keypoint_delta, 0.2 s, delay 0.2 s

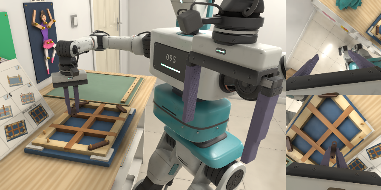R -277 452 822, 0 100 0, -91 0 -41, 21. L 138 224 339, 0 100 0, -53 0 85, 128. Base. Camera 537, 1 41 91, 100 -3 0

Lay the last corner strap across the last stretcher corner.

R457500409480500493520500505 L500500500500500500500500500 B500500500
